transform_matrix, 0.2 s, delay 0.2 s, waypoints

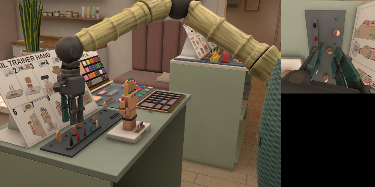R 805 4 83, 0 0 -100, 90 -44 -1, 29. Camera 367 899 481, 21 -93 -30, -97 -23 2
matrix: 0.436 0.900 -0.004 0.805 0.900 -0.436 0.004 0.004 0.002 -0.005 -1.000 0.083; gripper: 0.029

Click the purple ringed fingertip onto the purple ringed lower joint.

matrix: 0.939 0.343 -0.002 0.807 0.343 -0.939 0.004 -0.004 -0.001 -0.004 -1.000 0.085
